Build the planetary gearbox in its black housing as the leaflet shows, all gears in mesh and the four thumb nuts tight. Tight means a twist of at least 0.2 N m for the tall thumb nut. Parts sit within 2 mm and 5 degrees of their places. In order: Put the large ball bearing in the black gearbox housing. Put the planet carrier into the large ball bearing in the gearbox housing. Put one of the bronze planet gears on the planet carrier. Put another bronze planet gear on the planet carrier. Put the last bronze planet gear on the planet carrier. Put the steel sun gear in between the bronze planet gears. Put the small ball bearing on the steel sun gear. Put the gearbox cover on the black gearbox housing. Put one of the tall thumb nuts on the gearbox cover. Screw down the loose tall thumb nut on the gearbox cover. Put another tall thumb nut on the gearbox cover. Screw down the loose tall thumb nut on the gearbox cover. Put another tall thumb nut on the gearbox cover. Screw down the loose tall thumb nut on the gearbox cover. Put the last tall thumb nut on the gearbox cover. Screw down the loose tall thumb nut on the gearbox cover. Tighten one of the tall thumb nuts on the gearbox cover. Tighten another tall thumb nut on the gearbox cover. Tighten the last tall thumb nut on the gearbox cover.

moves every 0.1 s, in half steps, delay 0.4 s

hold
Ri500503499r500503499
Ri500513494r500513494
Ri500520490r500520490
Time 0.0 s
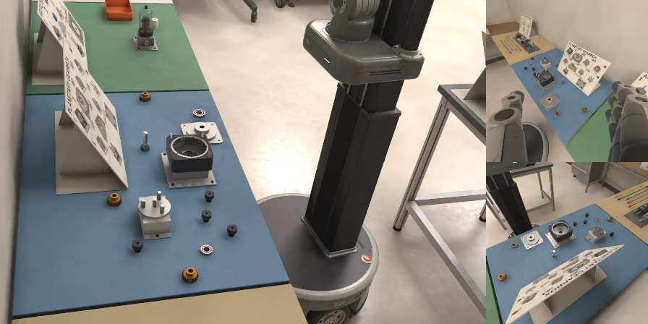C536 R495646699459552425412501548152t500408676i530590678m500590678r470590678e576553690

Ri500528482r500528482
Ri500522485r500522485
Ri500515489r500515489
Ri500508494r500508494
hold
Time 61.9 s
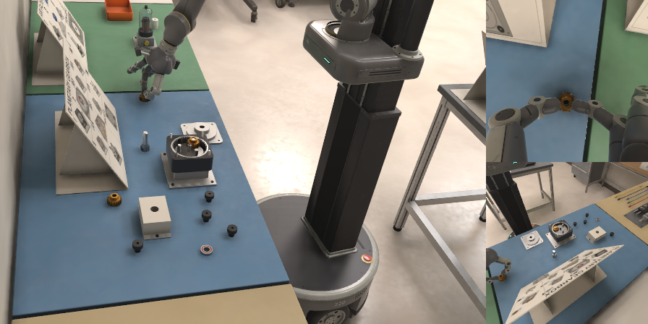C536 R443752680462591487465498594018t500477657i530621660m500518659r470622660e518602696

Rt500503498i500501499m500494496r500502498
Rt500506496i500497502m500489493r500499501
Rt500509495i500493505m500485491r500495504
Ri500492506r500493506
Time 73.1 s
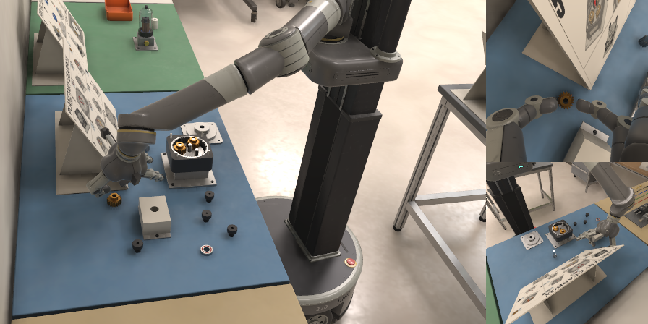C536 R440745543475591533576498564029t500472658i530625657m500525660r470624657e539644562

Rt500500499i500501499m500499500r500499500
Rt500503499i500497502m500495498r500500499
Rt500500501i500504497m500504502r500505496
hold
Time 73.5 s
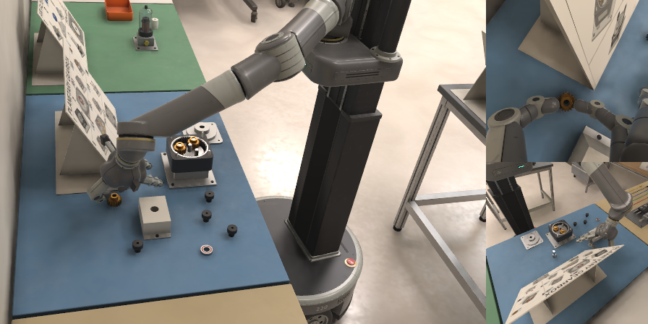C536 R440751543475591533577497564023t500475658i530623658m500521660r470625657e537649563

Rt500500501
Rt500504501m500496501r500504496
R498500500t500506500m500495500
R498502500m500495500r500502498
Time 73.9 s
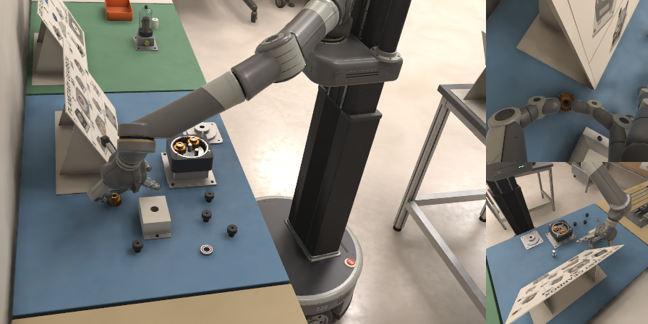C536 R440752543475591533576498564017t500477657i530624658m500518659r470619662e537649563

Rt500501500m500498500
Rt500502498i500499501m500494497r500503497
Rt500505496i500495504m500488493r500499501
Rt500508495i500491507m500485491r500494504
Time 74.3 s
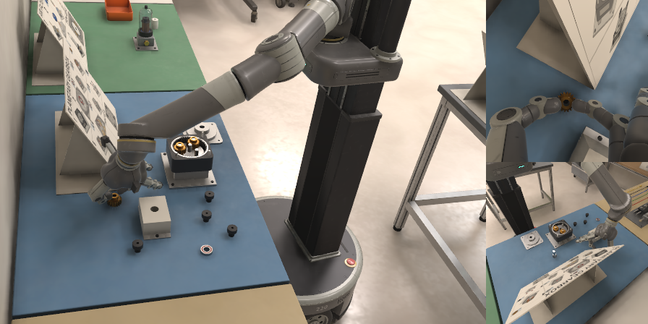C536 R440752543475591533576498564014t500480658i530624657m500517660r470621660e537649563

Ri500492507r500492506
Rt500509495i500492506m500484492r500492506
R500498500i500492506r500492505
Ri500492505r500492505
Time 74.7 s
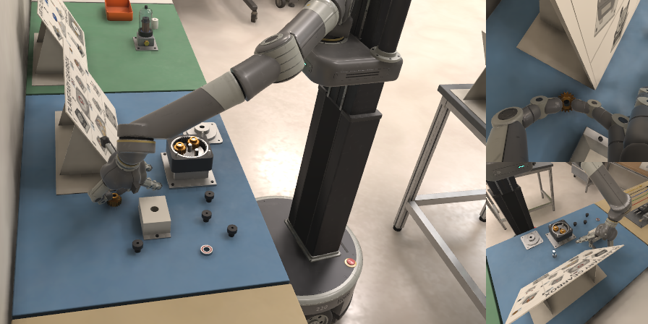C536 R440752543475591533576498564014t500480658i530621660m500517660r470620662e537649563

Ri500492505r500492505
Ri500492505r500492505
R500494502i500492504m500485491r500492504
R500476502500498500500
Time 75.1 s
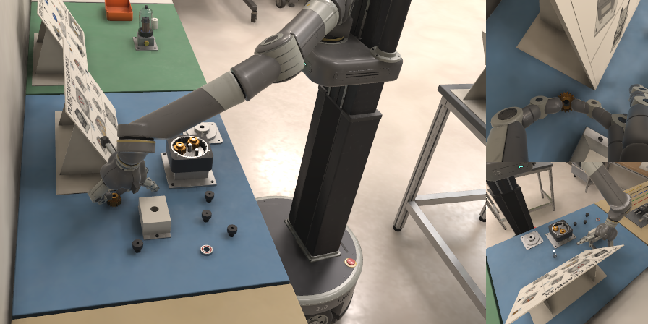C536 R440752543475591533576498564014t500480658i530613667m500517661r470611668e537649563

R504452503500496500500
R513428508500488500500i500495502r500496502
R521418518500480500500
R531420530500474500500
